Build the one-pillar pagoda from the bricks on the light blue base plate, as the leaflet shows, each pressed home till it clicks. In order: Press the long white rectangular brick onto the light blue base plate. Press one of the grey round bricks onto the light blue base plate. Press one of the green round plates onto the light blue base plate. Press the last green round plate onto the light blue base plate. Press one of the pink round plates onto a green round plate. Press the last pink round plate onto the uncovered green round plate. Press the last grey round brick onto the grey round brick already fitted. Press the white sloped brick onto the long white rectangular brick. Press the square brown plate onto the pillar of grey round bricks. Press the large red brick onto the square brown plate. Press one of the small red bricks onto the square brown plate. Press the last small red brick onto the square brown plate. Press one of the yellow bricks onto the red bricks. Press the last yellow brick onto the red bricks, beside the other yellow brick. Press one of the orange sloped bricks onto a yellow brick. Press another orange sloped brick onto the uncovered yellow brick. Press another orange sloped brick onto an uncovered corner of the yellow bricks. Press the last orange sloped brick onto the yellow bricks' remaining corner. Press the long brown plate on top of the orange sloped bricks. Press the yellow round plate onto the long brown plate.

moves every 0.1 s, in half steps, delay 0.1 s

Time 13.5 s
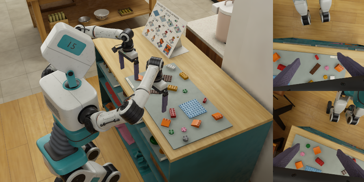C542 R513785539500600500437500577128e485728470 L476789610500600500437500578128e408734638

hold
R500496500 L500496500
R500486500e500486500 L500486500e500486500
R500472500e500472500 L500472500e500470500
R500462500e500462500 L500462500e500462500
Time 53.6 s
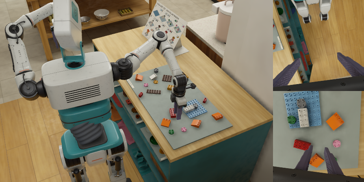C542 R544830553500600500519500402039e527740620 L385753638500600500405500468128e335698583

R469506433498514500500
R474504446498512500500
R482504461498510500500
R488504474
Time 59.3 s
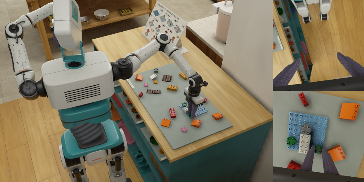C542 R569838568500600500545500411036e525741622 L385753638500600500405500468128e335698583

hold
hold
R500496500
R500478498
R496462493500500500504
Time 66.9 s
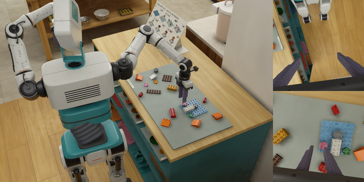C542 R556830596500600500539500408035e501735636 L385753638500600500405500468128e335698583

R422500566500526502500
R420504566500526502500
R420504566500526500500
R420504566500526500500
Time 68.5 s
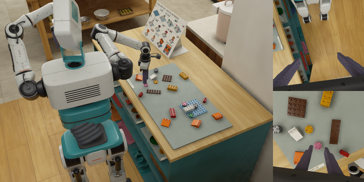C542 R501831642500600500479500402039e435729631 L385753638500600500405500468128e335698583

hold
R500502500
R502514500
R502526502500498500500
R502530502
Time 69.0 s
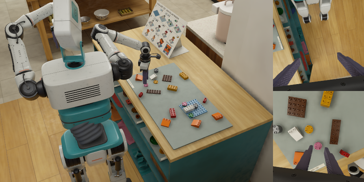C542 R501833642500600500480500402039e436731632 L385753638500600500405500468128e335698583

R502526502500498500500e508510507
R500520502500498500500
R500514502
R502508500
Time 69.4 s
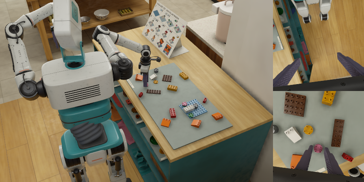C542 R502839642500600500481500402039e438733633 L385753638500600500405500468128e335698583

hold
R500500500
R500500500500500500461
hold
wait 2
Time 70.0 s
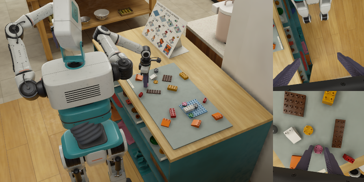C542 R502839642500600500481500402039e438734633 L385753638500600500405500468128e335698583

hold
hold
R500498500
R505484493500498500500
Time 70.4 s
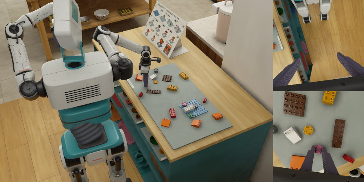C542 R502839642500600500481500402024e438734633 L385753638500600500405500468128e335698583

R515468483500494500500
R537470462500490500500
R555482439500486500500
R565490429500482500500
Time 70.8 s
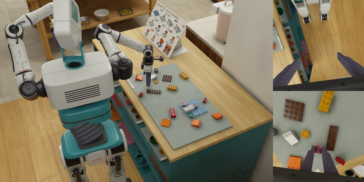C542 R509833634500600500489500401024e443731635 L385753638500600500405500468128e335698583

R570492424500480500500
R571494422500480500500e583504525
R571494422500480500500e592508521
R569494422498480500500e593514515
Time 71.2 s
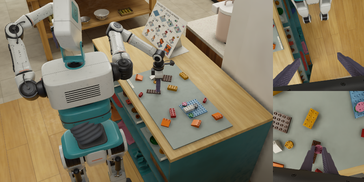C542 R525832617499600501504501400024e462732641 L385753638500600500405500468128e335698583

R571494422498480498500
R571494422500480498500
R571494422500480498500
R571494422500480500500
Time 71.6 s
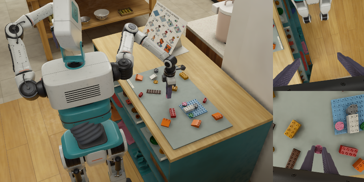C542 R541830599500600500519500402024e485736641 L385753638500600500405500468128e335698583

R570494424500480500500
R569494422500480498500
R569494422500480498500
R570496424500482500500
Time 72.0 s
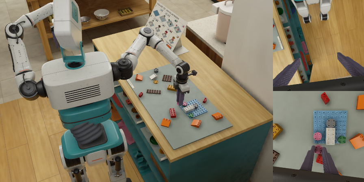C542 R555829584500600500533500405024e502739636 L385753638500600500405500468128e335698583

R565498429500482500500
R552508444500486498500
R537518462500490498500
R518524480
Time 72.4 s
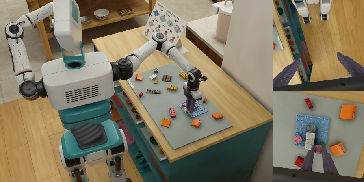C542 R568830570499600500544501410024e520742626 L385753638500600500405500468128e335698583

R505524495
R500514502
R500504500
hold
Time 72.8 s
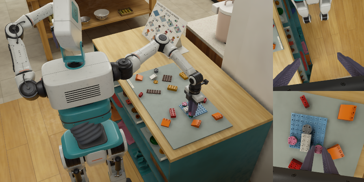C542 R569834568500600500545500411024e524743623 L385753638500600500405500468128e335698583

hold
R500504500
R500508500
R500510500
R500512500
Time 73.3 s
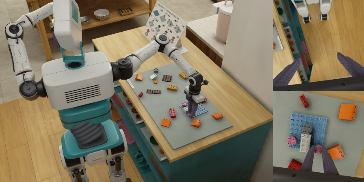C542 R569835568500600500545500411024e524743623 L385753638500600500405500468128e335698583

R500514500
R500518500
hold
hold
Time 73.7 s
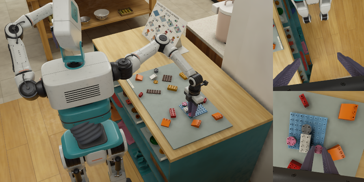C542 R569836568500600500545500411024e525743622 L385754638500600500405500468128e335698583

hold
R500508500
R500502500500500500511
R500500500
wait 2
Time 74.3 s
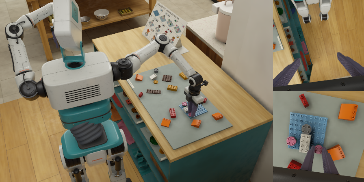C542 R569836568500600500545500411028e524743623 L385753638500600500405500468128e335698583

R500496500
R499480504
R495466513500500500510
R482466541
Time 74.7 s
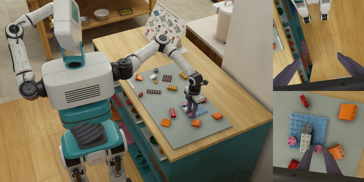C542 R569833569500600500545500411045e522742624 L385753638500600500405500468128e335698583

R471472565
R462484582
R460496590e420494546
R461502594
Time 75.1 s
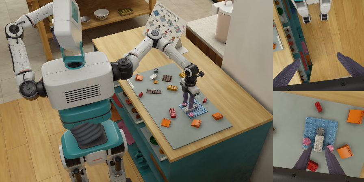C542 R563828581500600500545500411045e511740632 L385753638500600500405500468128e335698583

R458504593
R458504593
R458504593
R459504595
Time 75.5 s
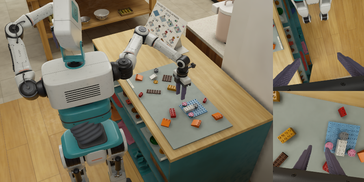C542 R553829605500600500545500411045e488738640 L385753638500600500405500468128e335698583

R459502595
R458502593
R460502592
R460504592
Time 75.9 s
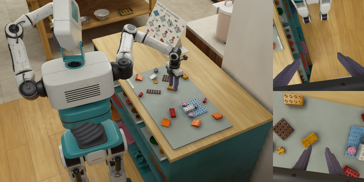C542 R544829626500600500545500411045e473737642 L385753638500600500405500468128e335698583

R458504593
R458504593
R461502594500498500500
R461502594
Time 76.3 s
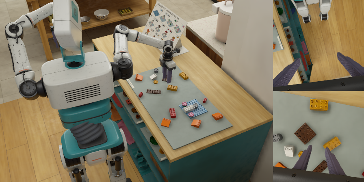C542 R534830647500600500545500411045e463738641 L385753638500600500405500468128e335698583

R460502592
R460504590
R462502584
R468502570
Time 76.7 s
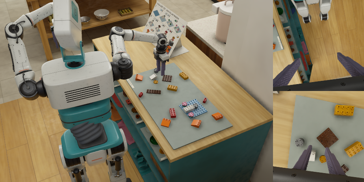C542 R525831667500600499546499411045e459741641 L385753638500600500405500468128e335698583

R475502556
R484502542
R489502527
R495500513
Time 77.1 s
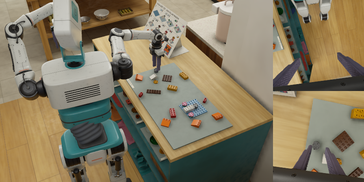C542 R521831679500600499546499411045e459743641 L385753638500600500405500468128e335698583

hold
R500500500
hold
R500502500
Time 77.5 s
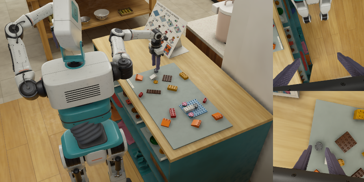C542 R520831680500600500546500411045e459743641 L385753638500600500405500468128e335698583

R502512500
R502524502
R502530502
R502528500
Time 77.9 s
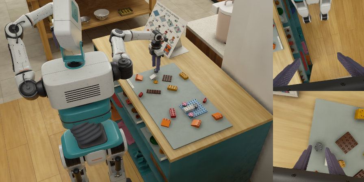C542 R520834680500600500546500411045e460744641 L385753638500600500405500468128e335698583

R502522500
R502514502
R502506502
hold
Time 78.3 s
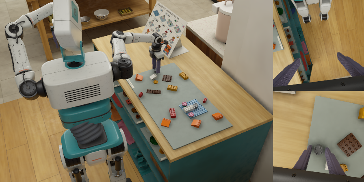C542 R521839680500600500546500411045e461747641 L385753638500600500405500468128e335698583

R500500500500498500460
R500500498500498500460
R500500498500500500460
R500500500500500500467
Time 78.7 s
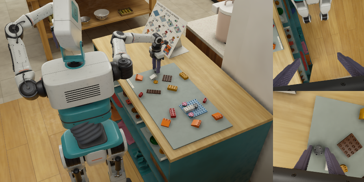C542 R521839680500600500546500411033e461747641 L385753638500600500405500468128e335698583

R500498500
R502480498500502500500
R506460491
R520452467500504500500
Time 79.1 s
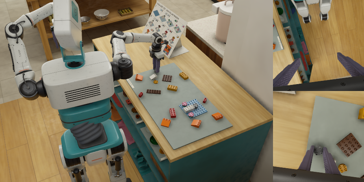C542 R521837680500600500546500411030e461746641 L385753638500600500405500468128e335698583

R535458442500506500500
R547474425500510500500
R553488413498512500500
R554496409498510500500
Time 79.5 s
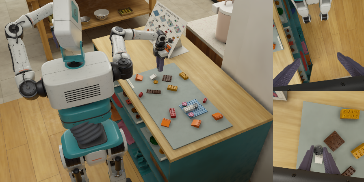C542 R530828665500600501540500408030e462739641 L385753638500600500405500468128e335698583

R555498411500510500500
R555498411500512500500
R554498409498512500500
R556498408498512500500
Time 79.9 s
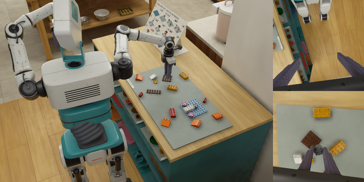C542 R540828648500600501533501406030e469738642 L385753638500600500405500468128e335698583

R557498410498510500500
R555500411500510498500
R555498411500512498500
R555498411500512500500
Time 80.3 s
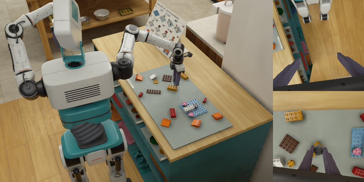C542 R553828627500600500525500403030e482738641 L385753638500600500405500468128e335698583

R555498411498510500500
R555498411498510500500
R555498411500512498500
R553498411500512498500
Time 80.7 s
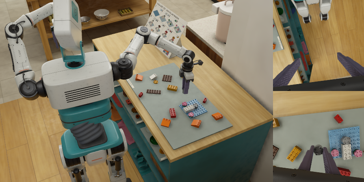C542 R566827605499600500516500401030e504739635 L385753638500600500405500468128e335698583

R550498418500510498500
R541502432500508500500
R530508451500506500500
R517516474
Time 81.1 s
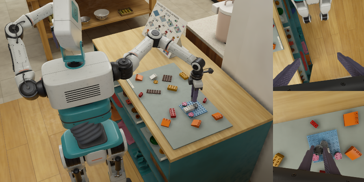C542 R577827588499600500508501400030e518741628 L385753638500600500405500468128e335698583

R505520493
R500514500
hold
hold
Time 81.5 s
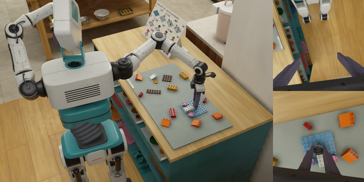C542 R578830586500600500508500400030e519741627 L385753638500600500405500468128e335698583

hold
R500504500
R500510500
R502512500
R502510500
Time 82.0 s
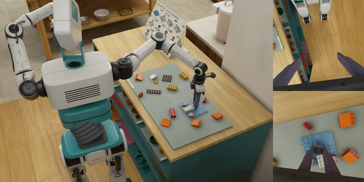C542 R578832586500600500508500400030e519742627 L385753638500600500405500468128e335698583

R500512500
R500516500
hold
hold
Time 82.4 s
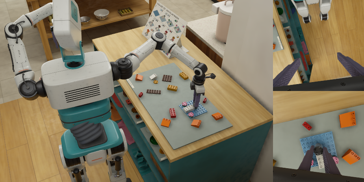C542 R578833586500600500508500400030e520742626 L385753638500600500405500468128e335698583

R500506500
R500502500500500500512
R500500500
hold
hold
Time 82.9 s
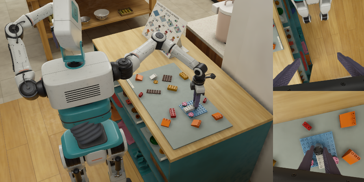C542 R578833586500600500508500400042e519742627 L385753638500600500405500468128e335698583

R500496500
R500478502
R495460507500498500500
R477456527500494500500
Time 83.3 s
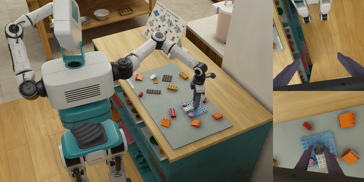C542 R578829586500600500508500400042e518740628 L385753638500600500405500468128e335698583

R459462549500492500500
R445480569500490500500
R439498578498488500500
R437508581498488502500e417502534
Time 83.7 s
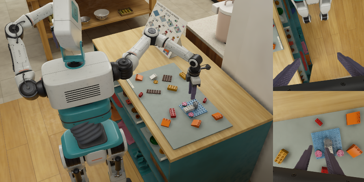C542 R568823598501600500515500401042e502737636 L385753638500600500405500468128e335698583

R437512579500488502500
R435512581500488500500
R435510581500488500500
R435510581500486502500
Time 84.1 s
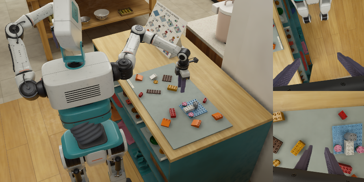C542 R554825617501600499524499403042e483737641 L385753638500600500405500468128e335698583

R435510581500486502500
R437510581500488502500
R437510581502488500500
R435510581502488500500
